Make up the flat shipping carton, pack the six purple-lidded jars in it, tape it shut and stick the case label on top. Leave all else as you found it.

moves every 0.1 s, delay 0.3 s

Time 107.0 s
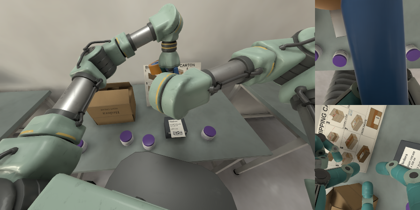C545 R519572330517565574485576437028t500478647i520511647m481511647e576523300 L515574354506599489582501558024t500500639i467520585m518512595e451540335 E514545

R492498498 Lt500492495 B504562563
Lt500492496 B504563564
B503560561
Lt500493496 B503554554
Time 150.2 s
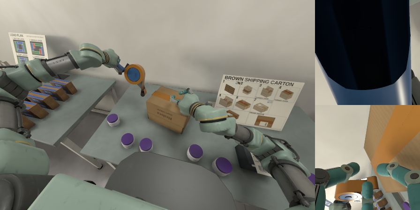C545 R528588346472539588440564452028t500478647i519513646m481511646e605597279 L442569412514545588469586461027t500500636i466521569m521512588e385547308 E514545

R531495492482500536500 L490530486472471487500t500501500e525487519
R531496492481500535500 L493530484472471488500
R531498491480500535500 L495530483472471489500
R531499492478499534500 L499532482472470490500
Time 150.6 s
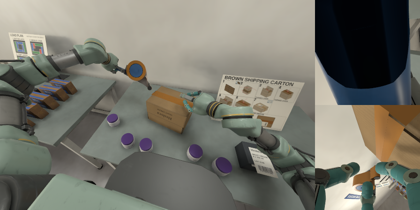C545 R537587344457538582421528445028t500478647i519511647m481511646e617598267 L436579408499568573497573432027t500500636i466521569m521512588e389544312 E514545

R531500492477499533500 L502533481472470492500
R530503492476499532500 L507536480472470493500
R530505492475499531500e515492474 L511538478472471494500
R529509492473498530500e511496478 L515541475472471496500
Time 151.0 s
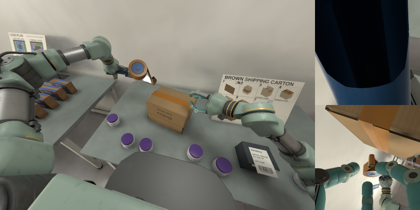C545 R547586341441536572419481444028t500478647i519511647m481511646e628595253 L434591402488588546530547417027t500501636i466521569m521512588e400540319 E514545

R528513493472498529500 L518545473472471497500t500500501
R526518494471498528500 L520550472473473499500t500499500
R522523494470497527500 L520553473476477500500
R518528495469497525500 L517552477483484500500t500500499
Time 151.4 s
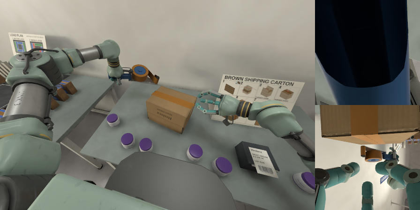C545 R555588339429533562433442454028t500478647i519511647m481511646e632592245 L436604395482597513558521421027t500501636i466521569m521512588e413542327 E514545

R513533496469496524500 L512546482490490499500t500500499
R509538497468496523500 L506532488496495499500t500499499
R505541498469496521500 Lt500499498
R497541501475497516500 Lt500501501
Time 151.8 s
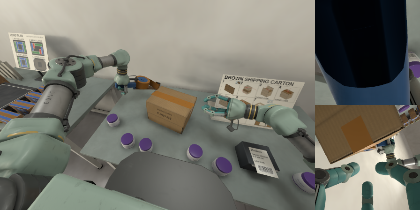C545 R561594337420530552451417473028t500478647i519511647m481511646e633593242 L441619387481597486574505433027t500500636i466521569m521512588e424549332 E514545

R490536504482498511500
R488526504
R492514502495499503500 Lt500498498
L500497499t500500501
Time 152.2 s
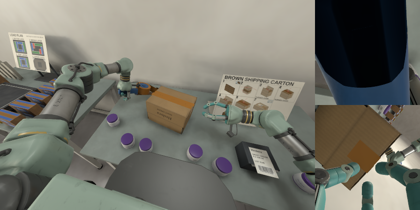C545 R563608337411525539474403503028t500478647i519511647m481511646e628599245 L443628384481596480577503436027t500500635i466521569m521512588e427554332 E514545

Lt500500501
Lt500501501
hold
hold
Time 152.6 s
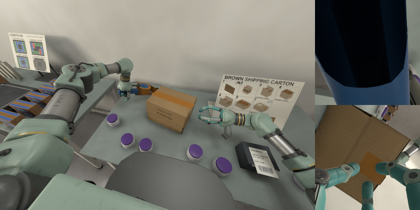C545 R561613338410524536478403509028t500478647i519511647m481511646e626601246 L443628384481596480577502436027t500500635i466521569m521512588e427554332 E514545

hold
R499498499
R498498499 Lm462470440
hold
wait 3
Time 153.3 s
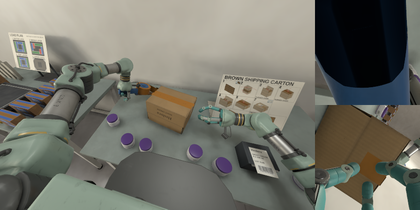C545 R561613338410524536478403509028t500478647i519511647m481511646e626601247 L443628385481596480577502436027t500500636i466521569m520512588e427554332 E514545

L500507499t500499499
L500517499
L500524498t500499499
L500524499t500499498
L500520498t500499498
L500514499t500501501
